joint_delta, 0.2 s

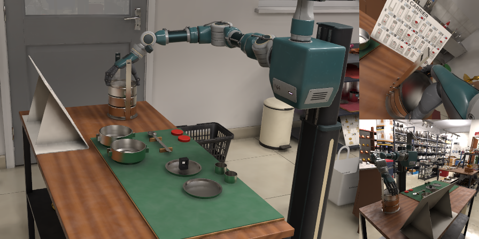R joints 58 92 -65 74 104 -46 -14, 482 -615 149, 3 4 -100, 99 -13 3, 96, tips 15 -19 119, 21 113 120, 4 114 120, -12 111 119, -28 108 99. Torso joints 655. Base. Camera 1129 1318 737, -41 -85 -34, -91 41 5

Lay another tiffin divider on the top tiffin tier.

R497498498496504504496500t499515504i499491503m501495501r501496501l500501500 B500500500
